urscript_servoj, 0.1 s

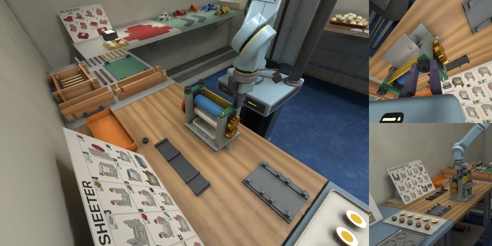R joints -43 20 -17 117 -5 51 34, 425 209 197, -1 0 -100, 45 89 0, 23. Torso joints 539. Base. Camera 815 449 539, -41 -58 -70, -78 62 -6
servoj([-0.7561, 0.3556, -0.2924, 2.0470, -0.0838, 0.8931, 0.5998])
rq_move(173)
set_torso([0.539])
set_base([0.000, 0.000, 0.0000])

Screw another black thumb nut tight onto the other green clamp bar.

servoj([-0.8336, 0.3754, -0.4079, 2.0348, -0.0266, 0.9200, 0.9962])
rq_move(253)
